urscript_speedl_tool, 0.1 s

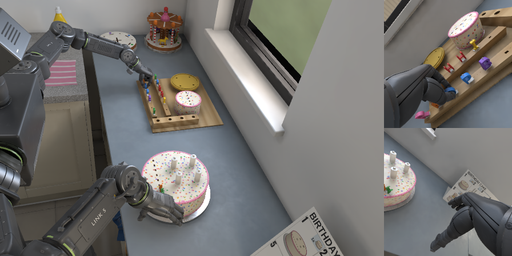R 11 776 503, 0 100 0, 99 0 16, 81, tips 13 -10 103, 18 89 104, 3 90 105, -11 90 102, -24 88 86. L -106 974 1360, -1 100 0, -95 -1 -30, 0, tips 13 -30 104, 14 -47 106, 5 -37 56, -8 -34 51, -18 -33 46. Base. Camera 1909, 8 67 74, 99 -12 0

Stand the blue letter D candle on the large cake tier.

speedl(in_tool([0.000, 0.000, 0.000, 0.00, 0.00, 0.00]), a=5) # right
rq_move(0) # right
set_thumb([0.000, 0.000, 0.000]) # right
set_index([0.000, 0.000, 0.000]) # right
set_middle([0.000, 0.000, 0.000]) # right
set_ring([0.000, 0.000, 0.000]) # right
set_little([0.000, 0.000, 0.000]) # right
speedl(in_tool([0.001, -0.003, -0.091, 0.00, 0.00, 0.00]), a=5) # left
rq_move(255) # left
set_thumb([0.000, 0.000, 0.000]) # left
set_index([0.000, 0.000, 0.000]) # left
set_middle([0.000, 0.000, 0.000]) # left
set_ring([0.000, 0.000, 0.000]) # left
set_little([0.000, 0.000, 0.000]) # left
set_base([0.000, 0.000, 0.00])
